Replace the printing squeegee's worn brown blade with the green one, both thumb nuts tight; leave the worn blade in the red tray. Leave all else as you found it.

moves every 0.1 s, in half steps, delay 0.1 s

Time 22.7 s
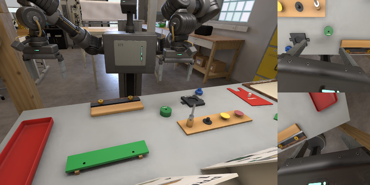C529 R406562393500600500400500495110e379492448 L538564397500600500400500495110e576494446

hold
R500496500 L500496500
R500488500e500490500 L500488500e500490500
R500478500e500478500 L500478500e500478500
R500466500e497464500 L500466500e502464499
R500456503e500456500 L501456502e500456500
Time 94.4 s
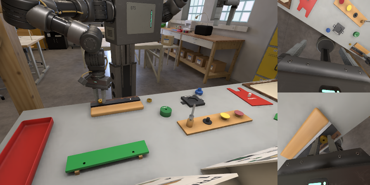C529 R454597402500600500404500526026e401500393 L601511445500600500418500443110e607441507

hold
R500498503500500500514
R500498503500500500508
hold
R500498500
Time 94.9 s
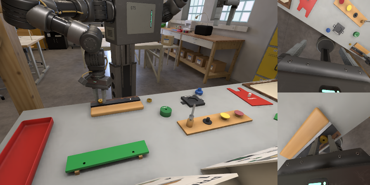C529 R454597402500600500403500526036e401500393 L601511445500600500418500443110e607441507

hold
hold
R500500500500508500500
R500500500500548500500e503494497
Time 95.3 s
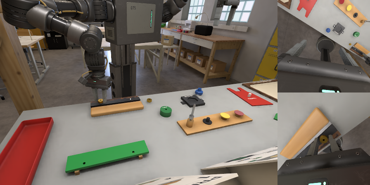C529 R454597402500600500403500526034e401500393 L601511445500600500418500443110e607441507

R500500500500590500500
R500500500500616500500
R500500500500622500500
R500500500500624500500e503500500
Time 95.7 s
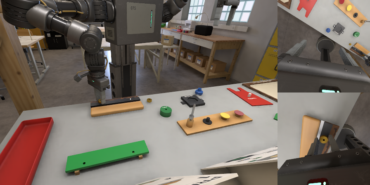C529 R454597402500600500435500576034e401500393 L601511445500600500418500443110e607441507

R500500500500622500500
R500500500500622500500
R498500501500622500500
R500500500500624500500e503500500
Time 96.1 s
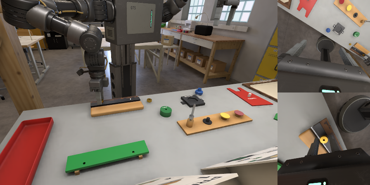C529 R454597402500600500512500599034e401500393 L601511445500600500418500443110e607441507

R501500502500624500500
R501498502500622500500
R500498500500622500500e503498500
R500500500500622500500
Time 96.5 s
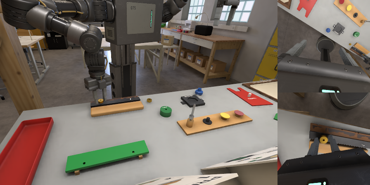C529 R454597402500600500582500557034e401500393 L601511445500600500418500443110e607441507

R500500500500622500500
R498500501501624502500
R500500500501624502500e503498497
R500500500500624500500
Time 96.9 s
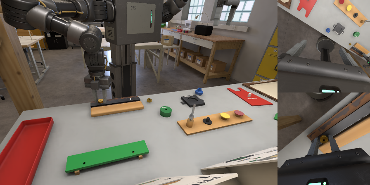C529 R454597402500600500597500477034e400501393 L601511445500600500418500443110e607441507

R500500500500624500500
R501498502500622500500
R501498502500622500500e504498499
R500500500500622500500
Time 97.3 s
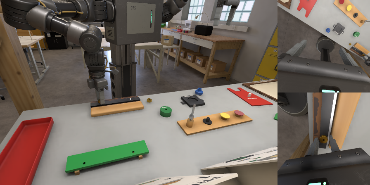C529 R454597402500600500549500413034e400501393 L601511445500600500418500443110e607441507

R500500500500624500500
R500500500500624500500
R500500500501614502500e506498498
R498500501501576502500
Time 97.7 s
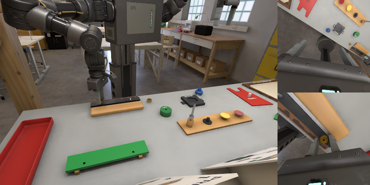C529 R454597402500600500468500405034e400501393 L601511445500600500418500443110e607441507

R500500500500534500500
hold
R500500500500500500466
hold
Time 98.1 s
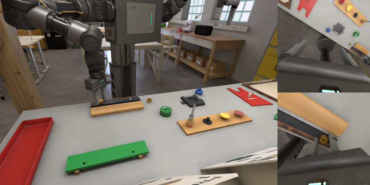C529 R454597402500600500446500416034e401501393 L601511445500600500418500443110e607441507

hold
hold
R500498500500492500500
R500498500500454500500
